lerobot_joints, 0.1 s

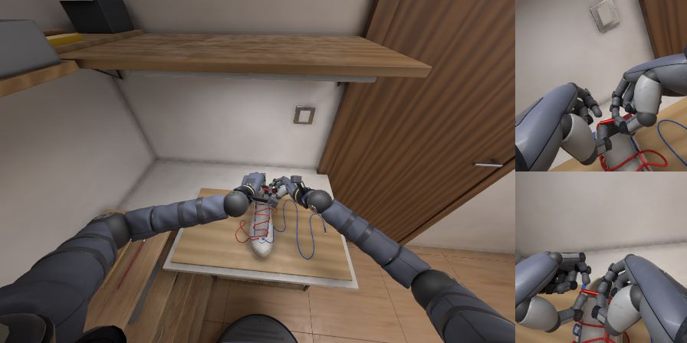R joints 34 31 -53 98 36 -35 77, 572 -1 1018, 5 80 -60, 100 -8 -2, 0, tips 18 37 106, 20 52 108, 6 44 67, -10 42 60, -21 40 54. L joints 50 32 -77 108 -2 -60 86, 575 18 1028, 38 -26 -89, -91 6 -41, 5, tips 17 -33 107, 18 -62 108, 6 -44 74, -10 -40 66, -22 -39 60. Torso joints 845. Base. Camera 132 7 1560, 71 6 -70, 8 -100 0
{"right_j1.pos": 33.6, "right_j2.pos": 30.9, "right_j3.pos": -52.7, "right_j4.pos": 98.0, "right_j5.pos": 35.5, "right_j6.pos": -35.3, "right_j7.pos": 77.4, "right_grip.pos": 0, "right_thumb_x.pos": 17.7, "right_thumb_y.pos": 36.5, "right_thumb_z.pos": 106.3, "right_index_x.pos": 19.8, "right_index_y.pos": 51.7, "right_index_z.pos": 108.1, "right_middle_x.pos": 6.1, "right_middle_y.pos": 43.7, "right_middle_z.pos": 66.8, "right_ring_x.pos": -9.7, "right_ring_y.pos": 41.7, "right_ring_z.pos": 59.5, "right_little_x.pos": -21.3, "right_little_y.pos": 40.2, "right_little_z.pos": 53.6, "left_j1.pos": 50.0, "left_j2.pos": 31.5, "left_j3.pos": -77.4, "left_j4.pos": 107.6, "left_j5.pos": -2.4, "left_j6.pos": -60.4, "left_j7.pos": 85.9, "left_grip.pos": 5, "left_thumb_x.pos": 17.3, "left_thumb_y.pos": -32.6, "left_thumb_z.pos": 106.9, "left_index_x.pos": 18.1, "left_index_y.pos": -62.0, "left_index_z.pos": 108.1, "left_middle_x.pos": 6.3, "left_middle_y.pos": -43.7, "left_middle_z.pos": 73.9, "left_ring_x.pos": -9.8, "left_ring_y.pos": -40.4, "left_ring_z.pos": 65.9, "left_little_x.pos": -21.7, "left_little_y.pos": -39.0, "left_little_z.pos": 59.8, "t1.pos": 845.3, "forward.pos": 0.0, "left.pos": 0.0, "turn_left.pos": 0.0}

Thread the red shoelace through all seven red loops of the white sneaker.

{"right_j1.pos": 33.6, "right_j2.pos": 30.8, "right_j3.pos": -52.7, "right_j4.pos": 98.0, "right_j5.pos": 35.5, "right_j6.pos": -35.3, "right_j7.pos": 77.5, "right_grip.pos": 0, "right_thumb_x.pos": 18.2, "right_thumb_y.pos": 39.5, "right_thumb_z.pos": 105.0, "right_index_x.pos": 19.9, "right_index_y.pos": 49.5, "right_index_z.pos": 106.3, "right_middle_x.pos": 6.1, "right_middle_y.pos": 43.7, "right_middle_z.pos": 66.7, "right_ring_x.pos": -9.8, "right_ring_y.pos": 41.8, "right_ring_z.pos": 59.5, "right_little_x.pos": -21.1, "right_little_y.pos": 40.2, "right_little_z.pos": 53.4, "left_j1.pos": 49.6, "left_j2.pos": 30.6, "left_j3.pos": -77.6, "left_j4.pos": 107.0, "left_j5.pos": -3.5, "left_j6.pos": -61.2, "left_j7.pos": 86.1, "left_grip.pos": 5, "left_thumb_x.pos": 17.2, "left_thumb_y.pos": -33.0, "left_thumb_z.pos": 106.7, "left_index_x.pos": 18.0, "left_index_y.pos": -61.4, "left_index_z.pos": 108.4, "left_middle_x.pos": 6.2, "left_middle_y.pos": -43.8, "left_middle_z.pos": 74.1, "left_ring_x.pos": -9.8, "left_ring_y.pos": -40.6, "left_ring_z.pos": 65.9, "left_little_x.pos": -21.6, "left_little_y.pos": -38.9, "left_little_z.pos": 59.8, "t1.pos": 845.3, "forward.pos": 0.0, "left.pos": 0.0, "turn_left.pos": 0.0}
